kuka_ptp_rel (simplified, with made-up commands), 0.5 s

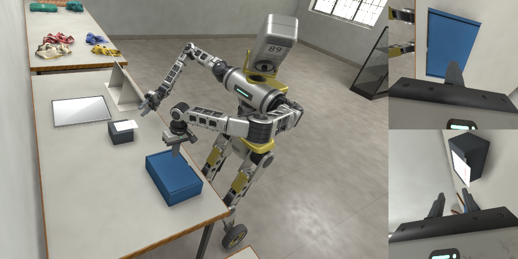R joints 49 95 -95 107 -115 -29 -75, 425 -397 140, 88 39 -28, -30 -1 -95, 42. L joints 101 16 -104 82 -78 80 -29, 479 36 198, 0 0 -100, 100 -5 0, 0. Torso joints 428. Base. Camera 939 657 892, -53 -61 -58, -81 57 14

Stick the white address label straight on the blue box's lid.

R: PTP_REL {A1 -0.76, A2 -1.49, A3 -0.77, A4 -2.20, A5 -0.26, A6 -2.91, A7 0.71}
L: PTP_REL {A1 -0.05, A2 -0.17, A3 0.01, A4 -0.23, A5 0.02, A6 0.04, A7 -0.06}
L: GRIP(0.3)
